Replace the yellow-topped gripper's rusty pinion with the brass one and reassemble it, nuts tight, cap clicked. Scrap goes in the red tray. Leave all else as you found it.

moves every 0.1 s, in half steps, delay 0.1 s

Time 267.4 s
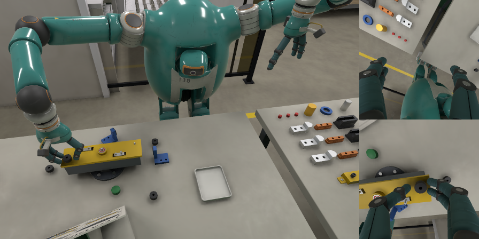C544 R414648359500600500402500481033t500474645i512524646m488524646e387578428 L593599428500600500419500441126t500575645i512426647m488426647e647560477

R500500502500390500500
R498500502500392500500
R500500502500396500500e500494502
R500500502500406500500t500503500i500496500m500496500
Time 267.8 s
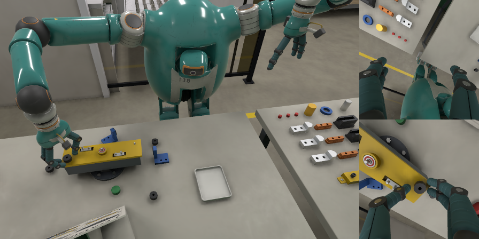C544 R414648359500600500447500415033t500474645i512524646m488524646e387579428 L593599428500600500419500441126t500575645i512426647m488426647e647560477

R500500500500430498500t500510500i500495500m500490500
R498502500500456498500m500496500
R498500500500480500500t500504500i500495500m500495500
R500500500500498500500t500498500i500495500m500499500
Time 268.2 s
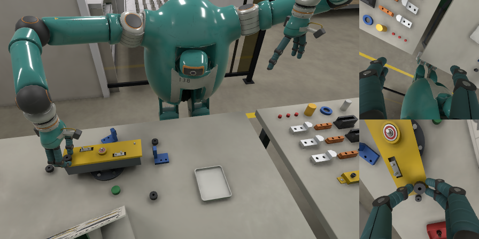C544 R414648359501600500498500400022t500481645i512520646m488519647e387578428 L593599428500600500419500441126t500575645i512426647m488426647e647560477

R500500498500528500500t500501500i500500499m500499500
R500500500500556500500t500513495i500494497m500492497
R502500500500568502500t500524490i500486494m500484494
R502500498500568502500t500525488i500483493m500481492
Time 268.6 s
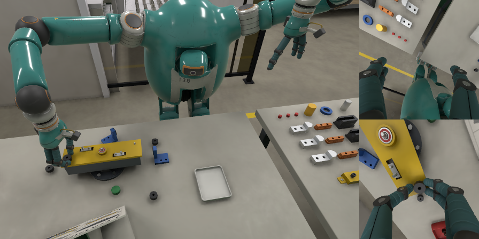C544 R414648359500600500480500402019t500482645i512517645m488518647e387578428 L593599428500600500419500441126t500575645i512426647m488426647e647560477

R502500498500552500500t500520491i500486495m500483493
R500500498500532500500t500522489i500485494m500481492
R500498498500516500500t500525487i500483493m500479491
Rt500526486i500482493m500478491
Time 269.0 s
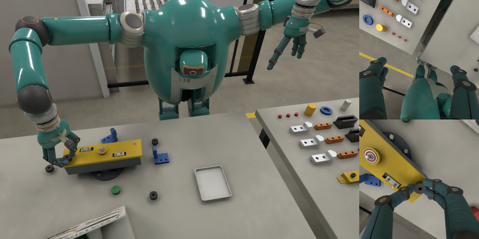C544 R414649359500600500445500417015t500484645i512515645m488517646e387579428 L593599428500600500419500441126t500575645i512426647m488426647e647560477

hold
hold
R500500500500496500500t500514494i500491497m500489496
R500500500500494500500t500500501i500500499m500499500
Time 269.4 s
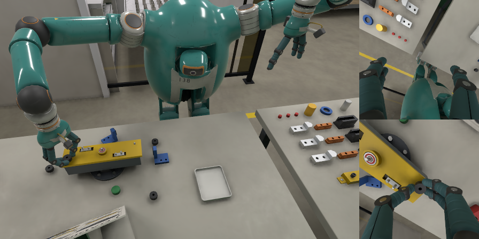C544 R414649359500600500443500418015t500484645i512514645m488517646e387579428 L593599428500600500419500441126t500575645i512426647m488426647e647560477

R500500500500496500500t500498500i500501500m500501500
R500496500t500498500i500502500m500503500
R500476500t500497499i500503500m500504500
R504452504500496500500t500495500i500506500m500506500
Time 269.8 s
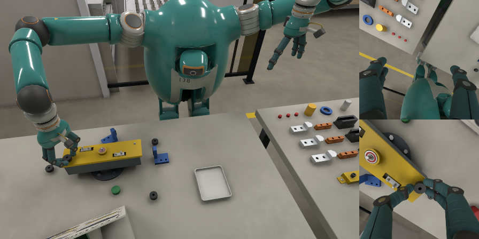C544 R414648359500600500446500416021t500481645i512517646m488520647e387579428 L593599428500600500419500441126t500575645i512426647m488426647e647560477

R521438513500486500500t500495500i500507501m500504500
R542438523500474500500t500496500
R569458537500456500500
R592484549500440500500
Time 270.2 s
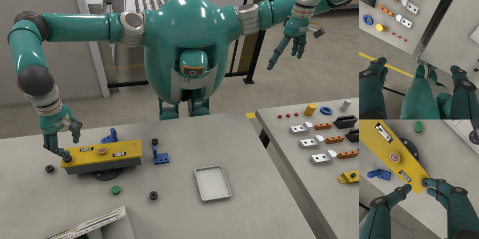C544 R421635363500600499458499409031t500476645i512523646m488524647e387575429 L593599428500600500419500441126t500575645i512426647m488426647e646560477

R604504557500432500500e507498487
R609512558502430500500e512502477
R609516558502430500500e518508467
R607516558500432498500
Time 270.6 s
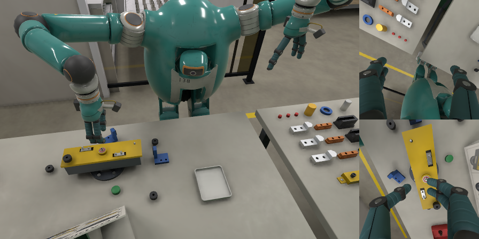C544 R443636375500600500508500400032t500475645i512524646m488524647e388575427 L593599428500600500419500441126t500575645i512426647m488426647e647561477

R607524558502432500500
R606526556502432500500
R600542553500436500500
R588560548500444498500
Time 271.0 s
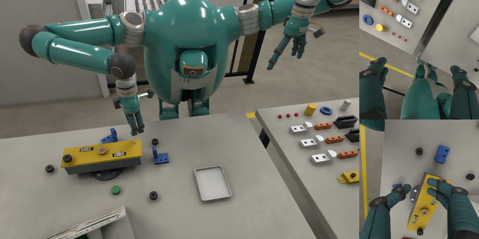C544 R466641387499600500556500417032t500475645i512524646m488524647e396579415 L593599428500600500419500441126t500575645i512426647m488426647e647560477

R567574535502458498500
R544578523502472500500e534546467
R523566512500486500500
R508548505498494498500
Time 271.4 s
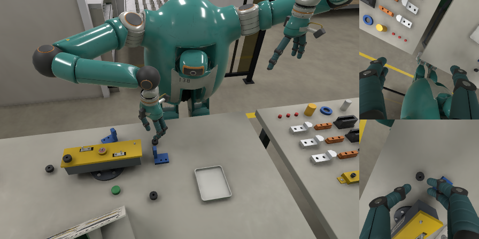C544 R479657394500600500577501436032t500475645i512524646m488524647e405590405 L593599428500600500419500441126t500575645i512426647m488426647e646560477

R502528502500498498500
hold
hold
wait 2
R498516498
